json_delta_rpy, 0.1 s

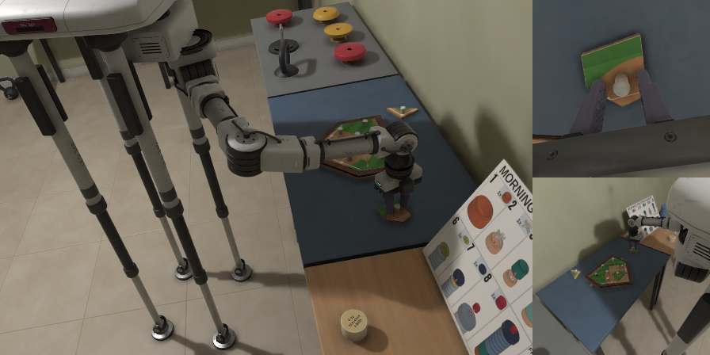R 782 -182 31, 0 0 -100, 83 56 0, 34. Base. Camera 717 -1081 929, -22 73 -65, 97 18 -14

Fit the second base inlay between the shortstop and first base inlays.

{"arm": {"position": {"x": 0.4, "y": -0.1, "z": -0.8}, "grip": 0.00}}
